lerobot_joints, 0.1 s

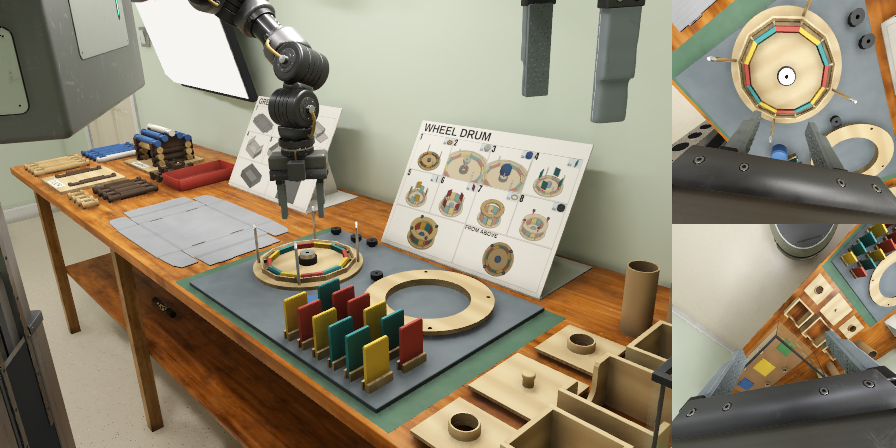R joints 124 32 -123 99 -72 26 153, 539 -284 472, 0 0 -100, 0 100 0, 110. L joints 75 64 -116 116 -55 -23 37, 346 415 151, 0 1 -100, 99 -17 0, 62. Torso joints 904. Base. Camera 319 -732 552, 7 93 -35, 99 -10 -6
{"right_j1.pos": 123.9, "right_j2.pos": 32.1, "right_j3.pos": -123.2, "right_j4.pos": 99.4, "right_j5.pos": -71.9, "right_j6.pos": 25.7, "right_j7.pos": 153.1, "right_grip.pos": 100, "left_j1.pos": 74.8, "left_j2.pos": 63.7, "left_j3.pos": -116.5, "left_j4.pos": 115.6, "left_j5.pos": -55.4, "left_j6.pos": -22.7, "left_j7.pos": 36.7, "left_grip.pos": 57, "t1.pos": 903.7, "forward.pos": 0.0, "left.pos": 0.0, "turn_left.pos": 0.0}

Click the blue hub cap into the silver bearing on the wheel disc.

{"right_j1.pos": 124.0, "right_j2.pos": 32.2, "right_j3.pos": -123.1, "right_j4.pos": 99.6, "right_j5.pos": -71.9, "right_j6.pos": 25.6, "right_j7.pos": 153.2, "right_grip.pos": 100, "left_j1.pos": 74.9, "left_j2.pos": 57.2, "left_j3.pos": -117.2, "left_j4.pos": 119.1, "left_j5.pos": -57.7, "left_j6.pos": -25.4, "left_j7.pos": 56.6, "left_grip.pos": 62, "t1.pos": 903.5, "forward.pos": 0.0, "left.pos": 0.0, "turn_left.pos": 0.0}
